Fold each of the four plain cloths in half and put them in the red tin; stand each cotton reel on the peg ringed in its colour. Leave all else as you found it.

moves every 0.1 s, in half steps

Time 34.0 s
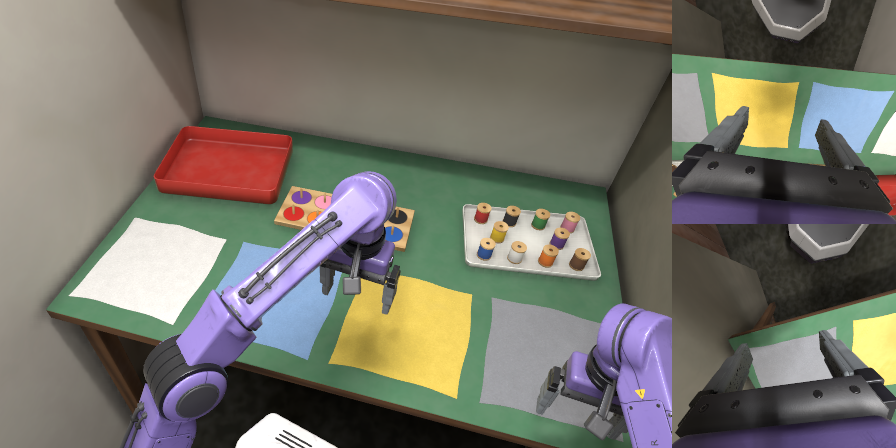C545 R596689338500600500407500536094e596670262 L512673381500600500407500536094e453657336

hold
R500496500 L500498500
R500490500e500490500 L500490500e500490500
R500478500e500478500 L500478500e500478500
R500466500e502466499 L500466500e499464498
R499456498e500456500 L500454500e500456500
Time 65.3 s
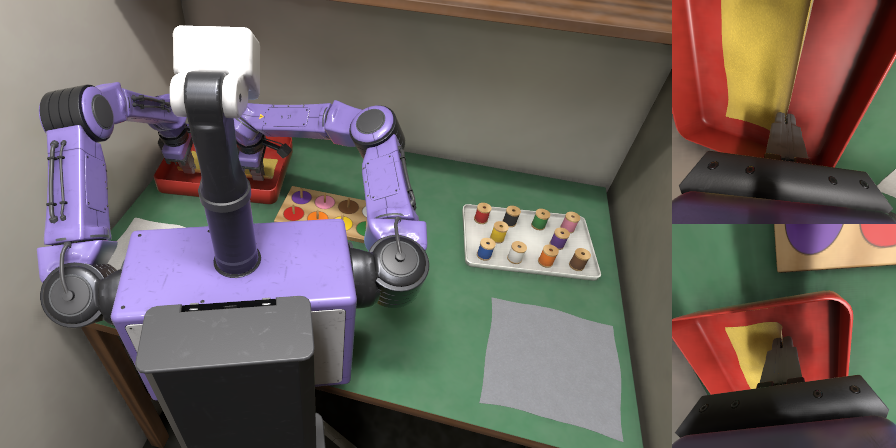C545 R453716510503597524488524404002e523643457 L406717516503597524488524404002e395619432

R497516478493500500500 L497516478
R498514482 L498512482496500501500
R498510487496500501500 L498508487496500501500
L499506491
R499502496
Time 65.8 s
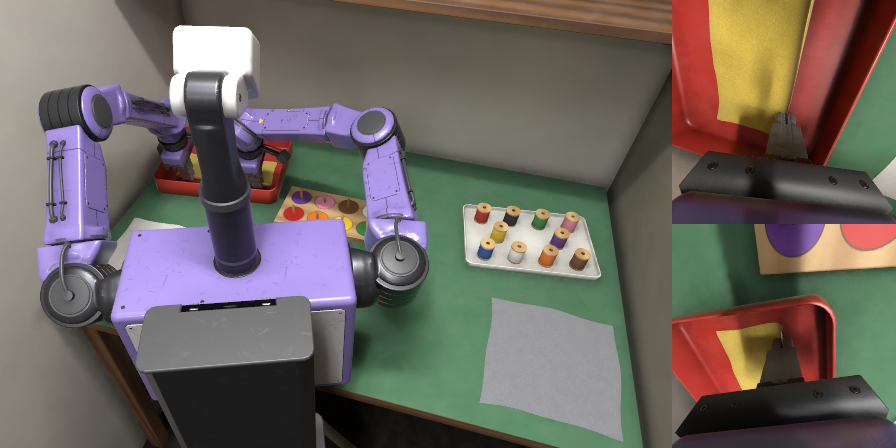C545 R452719506502598521488521403002e523645457 L406719512503598521488521403002e395619431

hold
hold
hold
R502498499500500500508 L500500500500502500510
L500500500500502500508
hold
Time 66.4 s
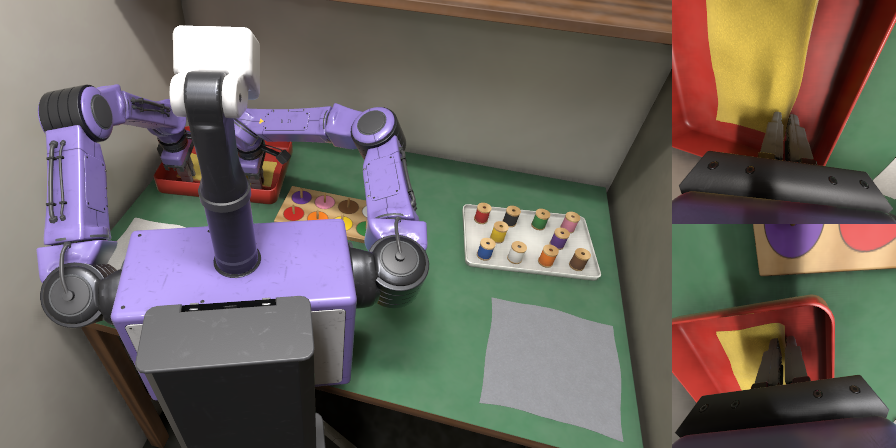C545 R452719506502598521488521403010e523645457 L406719512503598520487521403010e395619432

R500500500
R500500500500500500510 L500500500500498500510
hold
hold
hold
hold
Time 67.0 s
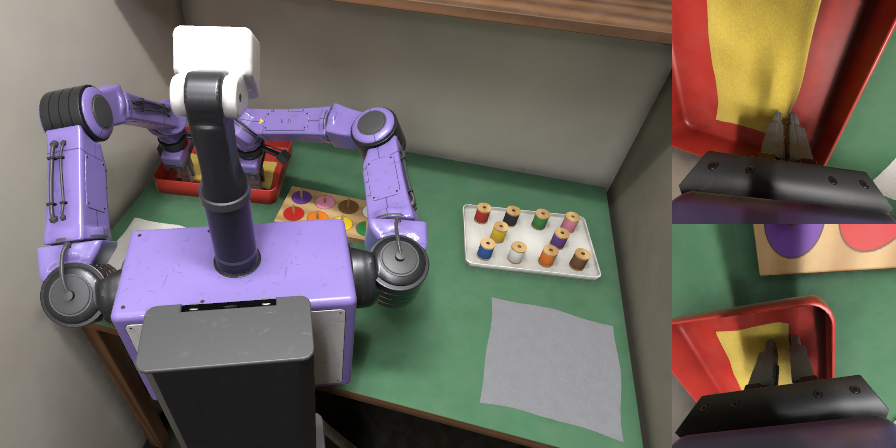C545 R452719506502598521488521403020e523645457 L406719512503598520488521403010e395619432

hold
hold
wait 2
R499498498 L501498497
R499498496 L499496496
R498494494 L499492491
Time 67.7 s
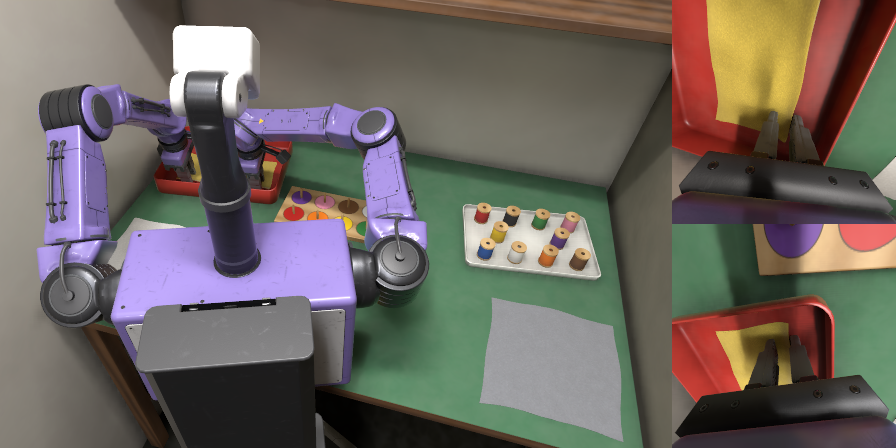C545 R452719506502598521488521403020e523644457 L406719512503598520488521403020e395619431

R499488491 L498488489
R498480489 L498482489
R501476490 L499476491
R500474493 L498476494
R499472496 L501478497500502500500e490490492
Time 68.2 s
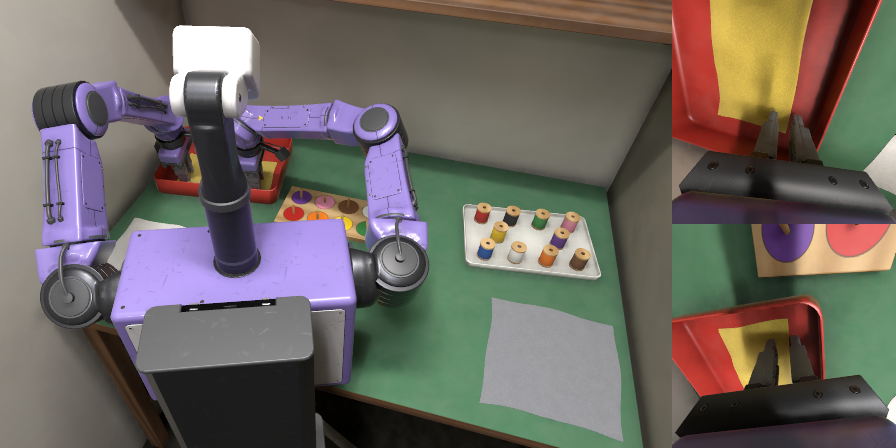C545 R452715504502598521488521403020e524642456 L406715510503598521488521403020e395615429

R496462493497502499500 L500474500498504501500
R492452488496506501508 L500468500496506501509
R486446478489514502500 L498462497492514503500
R483448470486522504513 L498462494486522504510
R479456461482528505500 L497460492483528507500
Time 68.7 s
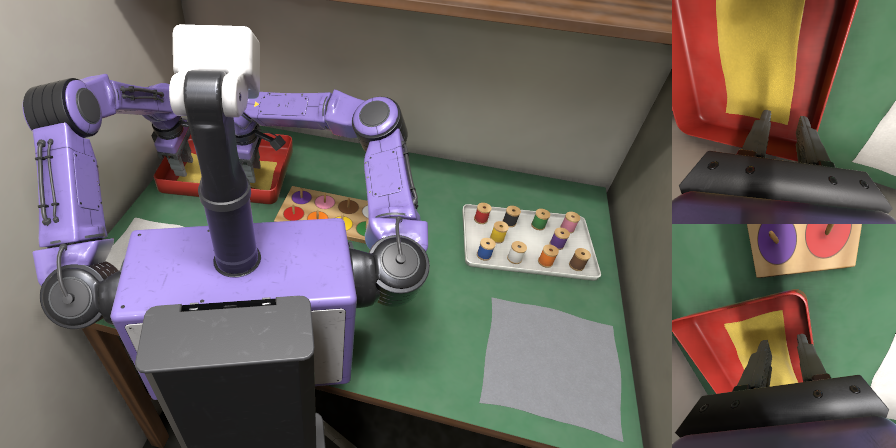C545 R450705501503599516481516403037e523637455 L405708509502599516480517403037e393614427

R475464454482528505506 L497462495482528505506
R474476453482526505500 L496466493483526504500
R474482457486524504500 L494472494485522503500
R479490464488520503500 L494476494488518503500
R483494470489514502500 L494482494491514504500
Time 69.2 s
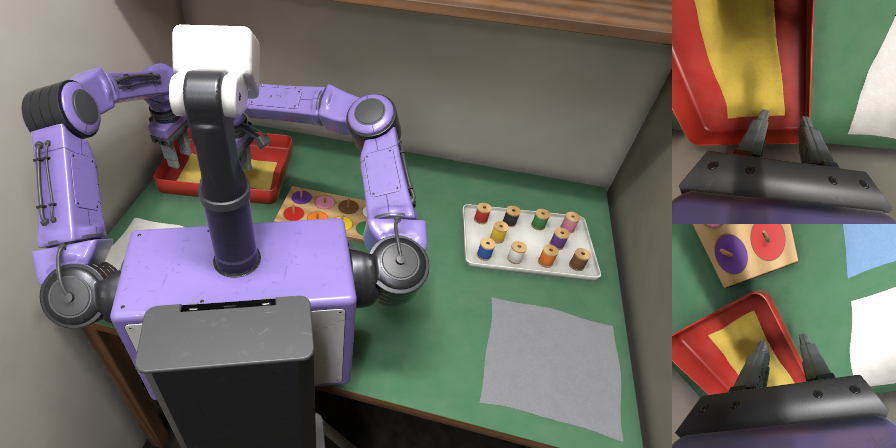C545 R445699491501600504462504408043e520636454 L404701508501600504462504408043e391616429

R489498479492510503500 L494488494492510503500
R491500487
R496500493498504501500 L496496498498504501500
hold
L500498500
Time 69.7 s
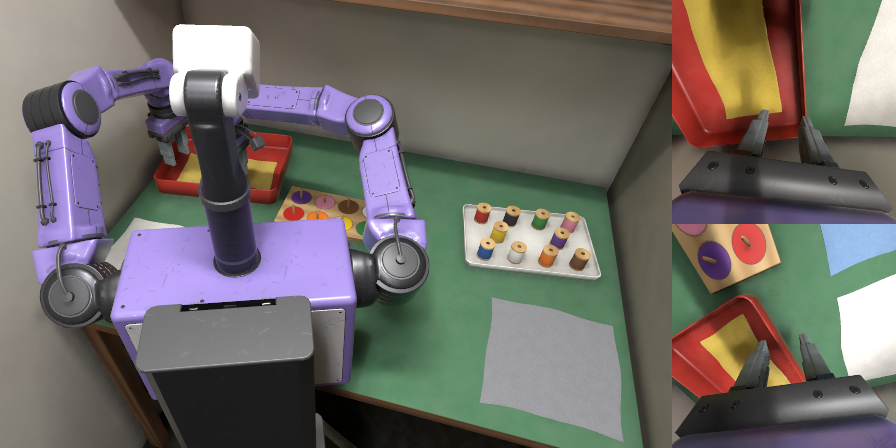C545 R443699488500600500457500410043e519636454 L403699507500600500457500410043e391616429

hold
hold
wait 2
B493500504
B480500510
B464499518
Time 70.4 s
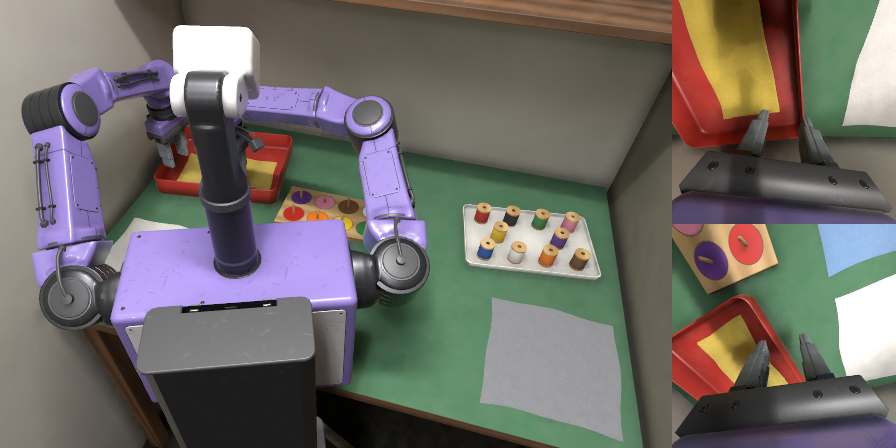C545 R442700486500600499458499409043e519636452 L402700505500600500458500409043e391616425

B451499524
L498494489 B442498529
R499496496 B437498531
R500500500 B436498532
L500500500 B439498529
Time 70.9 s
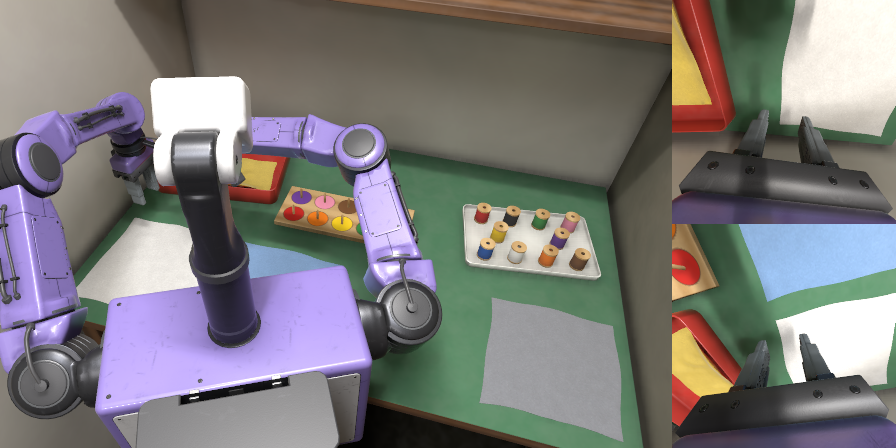C545 R434699454500600500467500406043e514636428 L393699468500600501467501406043e389616389

B446499526
B456499521
B470500514
R502504506 L503504508 B485500508
hold
